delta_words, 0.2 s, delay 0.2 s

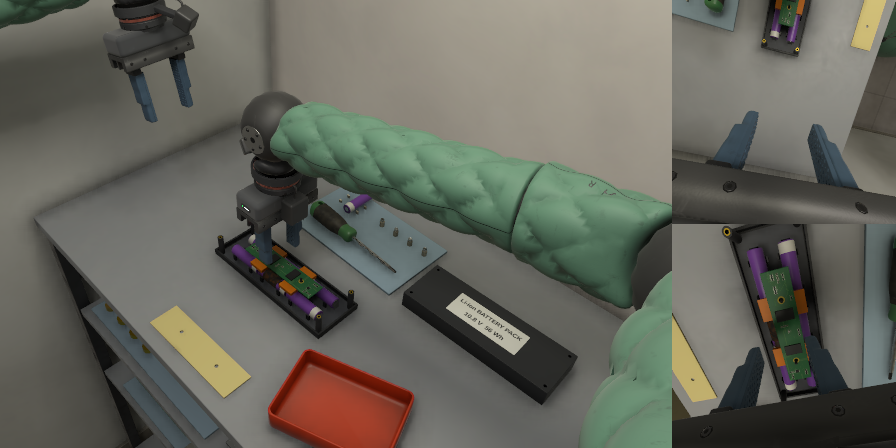R -62 617 635, -1 100 0, 70 1 72, 44. L -235 470 779, 15 98 -13, -70 1 -72, 52. Base. Camera 698, 2 67 74, 100 -4 0

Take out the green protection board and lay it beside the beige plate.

R right 5 away 5 tipaway 0 L right 0 B500500500
